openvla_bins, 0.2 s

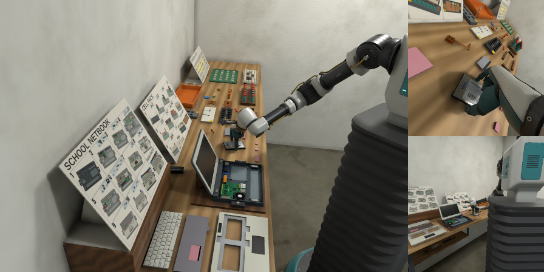R 148 37 1538, -3 87 50, -15 -50 86, 47, tips 15 4 124, 15 88 125, 6 44 74, -10 40 66, -22 39 59. Base. Camera 810, 3 -87 -50

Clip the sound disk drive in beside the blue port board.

128 128 128 128 128 128 113 128 130 128 128 128 128 128 128 128 128 128 128 128 128 128 128 128 128
